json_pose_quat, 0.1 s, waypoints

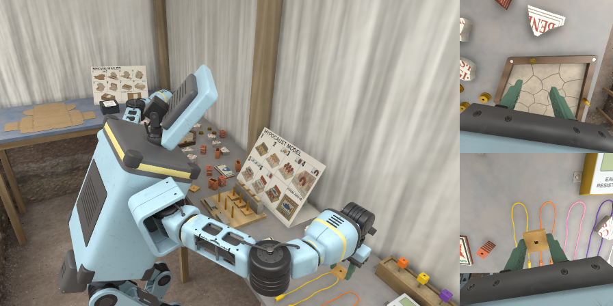R 495 -549 970, -1 0 -100, 20 -98 0, 41. L 468 681 941, 0 0 -100, -97 25 0, 56. Base. Camera -159 -936 1738, 45 75 -48, 86 -50 4
{"right": {"position": [0.495, -0.549, 0.970], "rotation": [0.000, -0.995, -0.099, 0.003], "gripper": 0.041}, "left": {"position": [0.468, 0.681, 0.941], "rotation": [0.001, -0.611, 0.791, 0.002], "gripper": 0.056}, "base": [0.000, 0.000, 0.000]}

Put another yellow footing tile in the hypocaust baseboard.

{"right": {"position": [0.495, -0.550, 0.970], "rotation": [0.000, -0.995, -0.101, 0.004], "gripper": 0.035}, "left": {"position": [0.468, 0.682, 0.941]}, "base": [-0.001, 0.007, -0.002]}
